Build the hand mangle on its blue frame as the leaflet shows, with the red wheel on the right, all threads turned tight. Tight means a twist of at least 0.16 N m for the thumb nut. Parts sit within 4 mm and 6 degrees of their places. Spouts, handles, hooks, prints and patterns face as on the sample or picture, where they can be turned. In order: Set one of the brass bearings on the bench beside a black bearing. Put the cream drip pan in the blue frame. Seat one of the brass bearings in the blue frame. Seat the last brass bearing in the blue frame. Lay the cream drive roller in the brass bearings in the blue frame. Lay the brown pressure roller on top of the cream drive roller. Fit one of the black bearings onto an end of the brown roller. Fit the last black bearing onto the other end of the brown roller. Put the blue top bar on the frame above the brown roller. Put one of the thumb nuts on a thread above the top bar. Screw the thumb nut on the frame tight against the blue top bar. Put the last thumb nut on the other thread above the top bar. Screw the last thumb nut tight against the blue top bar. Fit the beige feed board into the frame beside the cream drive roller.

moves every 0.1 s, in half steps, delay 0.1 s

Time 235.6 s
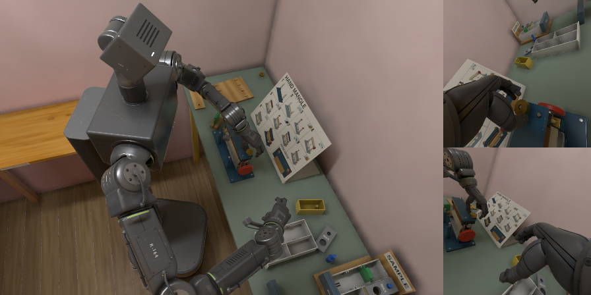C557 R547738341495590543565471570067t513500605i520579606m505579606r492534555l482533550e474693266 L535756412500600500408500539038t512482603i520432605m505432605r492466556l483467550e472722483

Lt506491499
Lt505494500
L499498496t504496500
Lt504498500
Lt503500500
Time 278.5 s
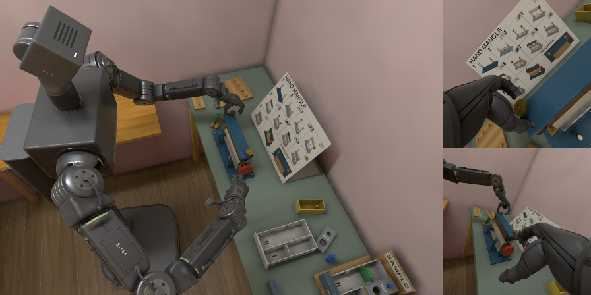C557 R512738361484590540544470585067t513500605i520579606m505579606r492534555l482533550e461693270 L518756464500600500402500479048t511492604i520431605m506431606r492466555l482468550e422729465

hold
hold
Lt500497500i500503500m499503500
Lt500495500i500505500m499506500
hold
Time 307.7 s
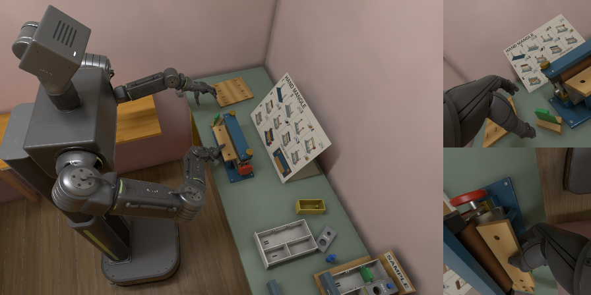C557 R507773427566507574492600497005t512527604i519544605m506545605r492536547l482535543e476709333 L488758484535593488410530469074t513504604i520417606m506418605r492466556l482467550e381733460

R497508499i500489495
R497510499
R499512498
R499514498
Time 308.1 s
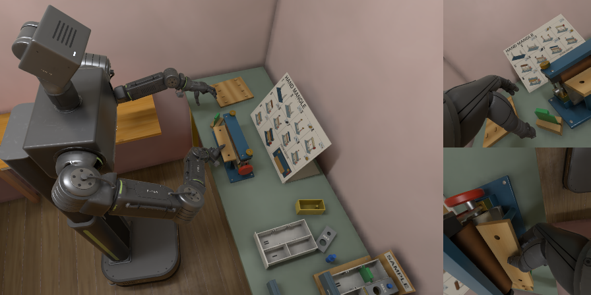C557 R507774427566507575491600499005t513527604i518544605m506545605r492536547l482535543e475710333 L488758484535593488410530469074t513504604i520417606m506418605r492466556l482467550e381733460

R499498498
Rt503524491i500493497m499494498
hold
hold
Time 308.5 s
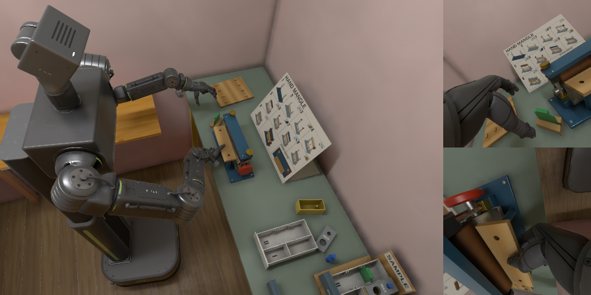C557 R507774427566507575491600499005t513526604i519543605m506544605r492536547l482535543e475710333 L488758484535593488410530469074t513504604i520417606m506418605r492466556l482467550e381733460

hold
Ri498491496m499492495
R499498496
hold
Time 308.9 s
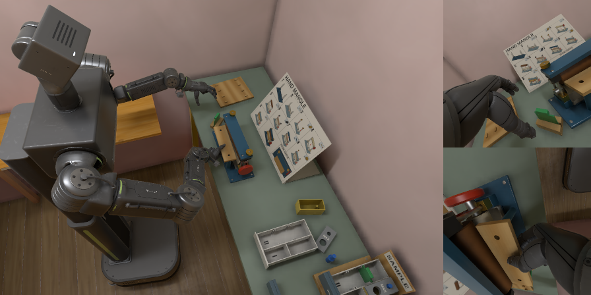C557 R507774427566507575491600499005t513527604i520544605m505545606r492536547l482535543e475710333 L488758484535593488410530469074t513504604i520417606m506418605r492466556l482467550e381733460

R499496496
R498494494500498500500
R498492494500496500500
R499492492500494500500
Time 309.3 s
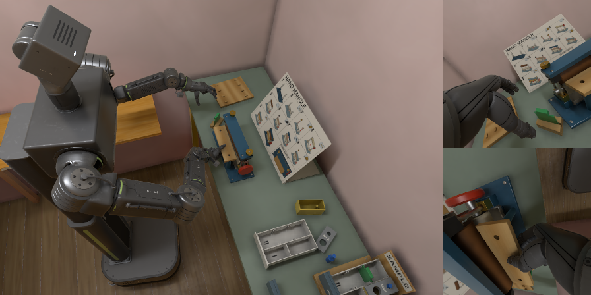C557 R507774427566507575491600499005t513527604i521544605m505545605r492536547l482535543e475710333 L488758484535593488410530469074t513504604i520417606m506418605r492466556l482467550e381733460

hold
R500494494500496500500
R500496494500496500500
hold
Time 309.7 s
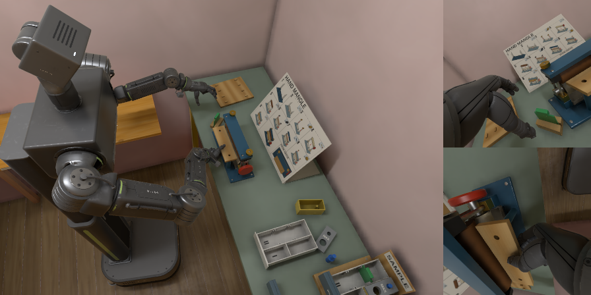C557 R507773426564507577491600499005t513527604i521544605m505545605r492536547l482535543e476709331 L488758484535593488410530469074t513504604i520417606m506418605r492466556l482467550e381733460

hold
hold
R497498499
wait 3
R497500499502502499500
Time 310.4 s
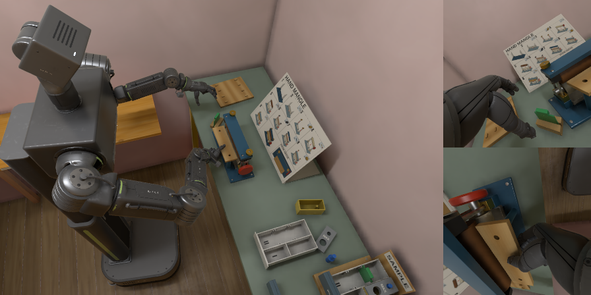C557 R507773426563507578491600498005t513527604i521544605m505545605r492536547l482535543e477708331 L488758484535593488410530469074t513504604i520417606m506418605r492466556l482467550e381733460

hold
R497502499502502499500
R497504499502502499500
R497506499
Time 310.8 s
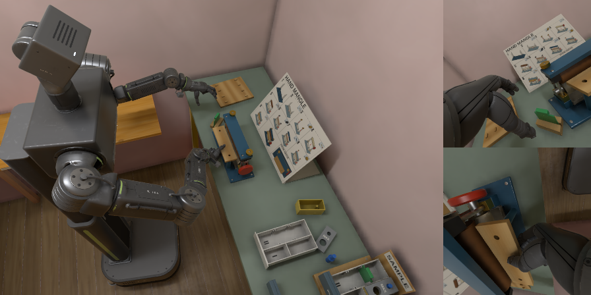C557 R507773426564507577491600499005t513527604i521544605m505545605r492536547l482535543e476709331 L488758484535593488410530469074t513504604i520417606m506418605r492466556l482467550e381733460

R497510499
R499510498
R499512496
R499512496
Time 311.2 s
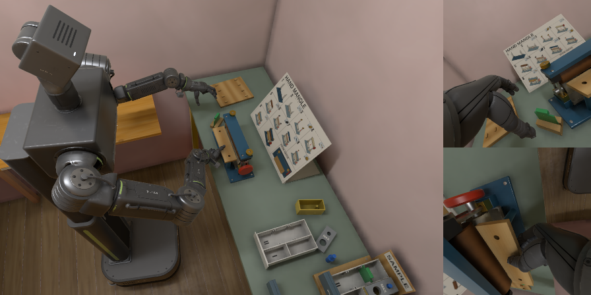C557 R507775426564506577491600500005t513527604i521544605m505545605r492536547l482535543e475710332 L488758484535593488410530469074t513504604i520417606m506418605r492466556l482467550e381733460

R497512497
R497512499
R499510498
R499510498
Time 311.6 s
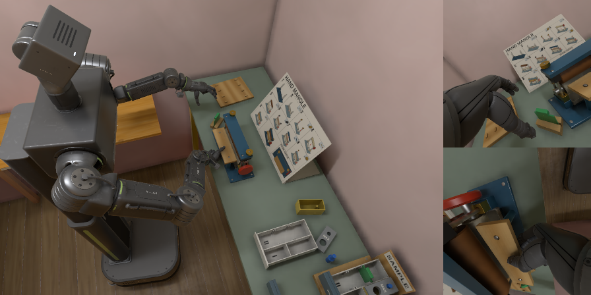C557 R507777426564506577491600500005t513527604i521544605m505545605r492536547l482535543e474711332 L488758484535593488410530469074t513504604i520417606m506418605r492466556l482467550e381733460

R497508497
Rt502523491i497490496
hold
hold
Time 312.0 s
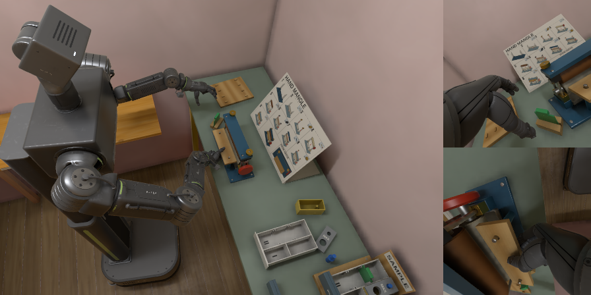C557 R507778426564506577491600500005t513527604i521544605m505545605r492536547l482535543e473712332 L488758484535593488410530469074t513504604i520417606m506418605r492466556l482467550e381733460

hold
Rt502520493i497491497m500492497
Rt501508498i499496499m500497499
Rt500499500i500501500m500501500
hold
R499498498t500499499i500502499m500502499
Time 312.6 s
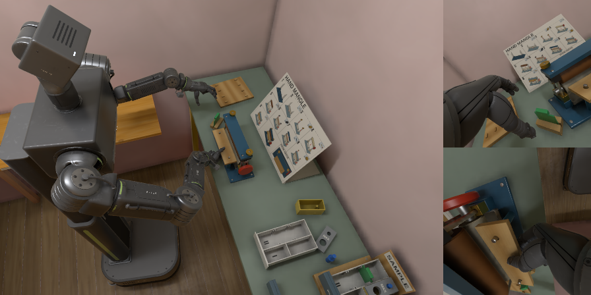C557 R507778426564506577491600500007t513526605i521544606m506546606r492536547l482535543e473712332 L488758484535593488410530469074t513504604i520417606m506418605r492466556l482467550e381733460

Rt500499500i500503500m500502500
Rt500496500i500506500m500505500
Rt500491500i500513500m500512500r500500501l500499501
Rt500493500r500498505l500498504
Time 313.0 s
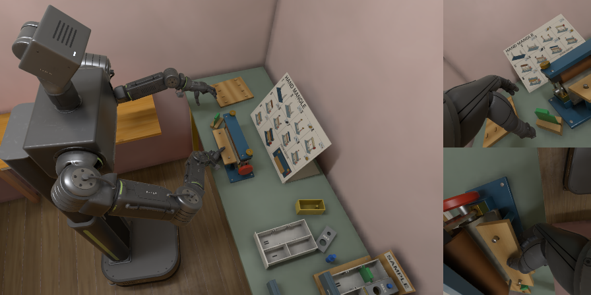C557 R507778426564506577491600500011t513524604i521547605m505548605r492536547l482535543e473712332 L488758484535593488410530469074t513504604i520417606m506418605r492466556l482467550e381733460

Rt500497500m500508500r500499504l500499503
Rt500501500i499504500r500498506l501499505
hold
Rr500499504l501500503
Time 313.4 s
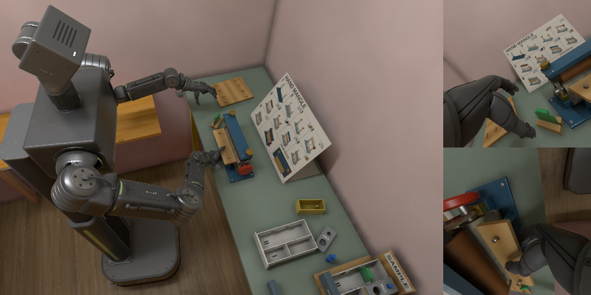C557 R507778426564506577491600500029t513518605i521559605m505559605r492535551l482533546e473712332 L488758484535593488410530469074t513504604i520417606m506418605r492466556l482467550e381733460

R496498495
R492498490l500500502
R487498483
R480496476
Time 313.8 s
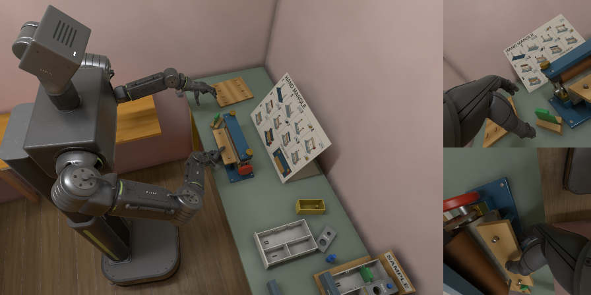C557 R507778426564506577491600500028t513519604i520560605m505559605r492534555l482533549e473712332 L488758484535593488410530469074t513504604i520417606m506418605r492466556l482467550e381733460

R471494464
R465492453
R460488440
R458482430
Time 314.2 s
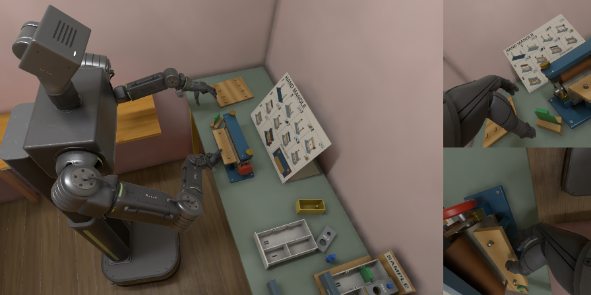C557 R503778421564506577491600499028t513519604i520560605m505559605r492534555l482533550e473713327 L488758484535593488410530469074t513504604i520417606m506418605r492466556l482467550e381733460

R457476422
R458470418
R462470422
R468470429
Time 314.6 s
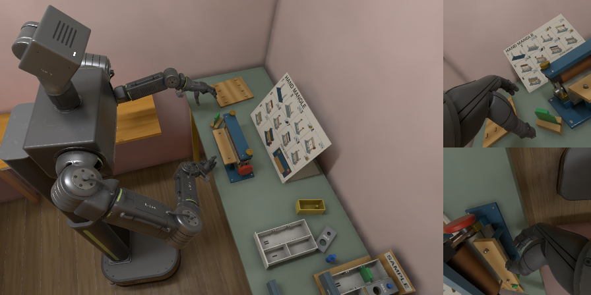C557 R497775410564507577491600499028t513519604i520560605m505559605r492534555l482533550e473712314 L488758484535593488410530469074t513504604i520417606m506418605r492466556l482467550e381733460

R476476443
R482482460
R489488476
R495494487
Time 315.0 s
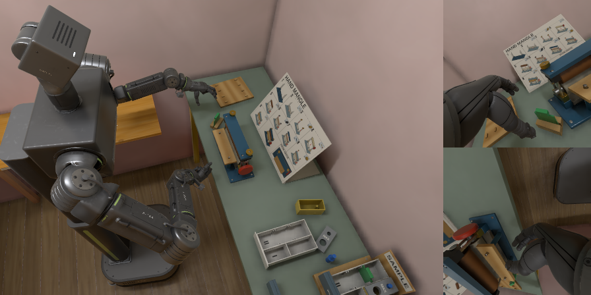C557 R492771400564506577491600499028t513519604i520560605m505559605r492534555l482533550e472710304 L488758484535593488410530469074t513504604i520417606m506418605r492466556l482467550e381733460

hold
hold
hold
hold
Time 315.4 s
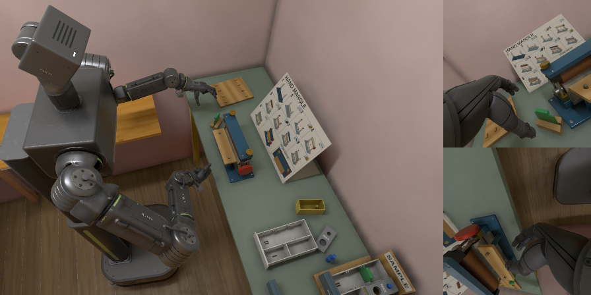C557 R492770399564506577491600500028t513519604i520560605m505559605r492534555l482533550e472710302 L488758484535593488410530469074t513504604i520417606m506418605r492466556l482467550e381733460

hold
hold
hold
hold
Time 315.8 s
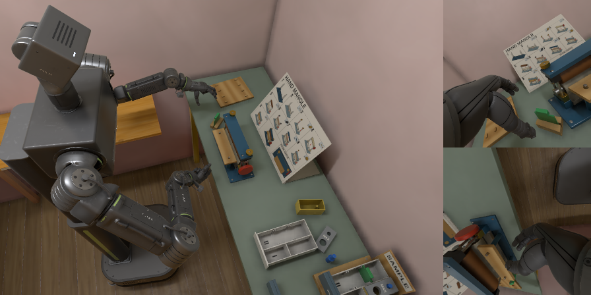C557 R492770399564506577491600500028t513519604i520560605m505559605r492534555l482533550e472710302 L488758484535593488410530469074t513504604i520417606m506418605r492466556l482467550e381733460

hold
hold
hold
hold
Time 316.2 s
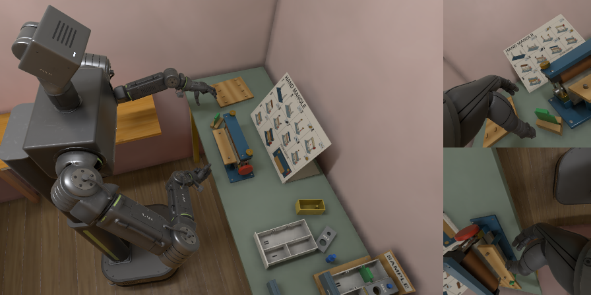C557 R492770399564506577491600500028t513519604i520560605m505559605r492534555l482533550e472710302 L488758484535593488410530469074t513504604i520417606m506418605r492466556l482467550e381733460

done
